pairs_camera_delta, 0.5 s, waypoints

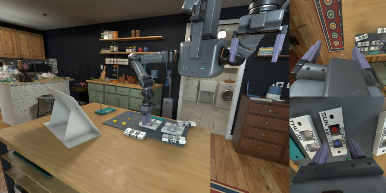R 9 181 944, -5 97 22, -44 18 -88, 60. L 337 -120 415, -5 97 23, -73 -19 66, 94. Base. Camera 432, 5 -97 -23

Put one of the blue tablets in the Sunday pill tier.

R: position x=+2 y=-3 z=-1 rotation rx=-2.4 ry=+1.1 rz=-5.2 grip=-60 | base forward=+0 left=+0 turn_left=+0.0
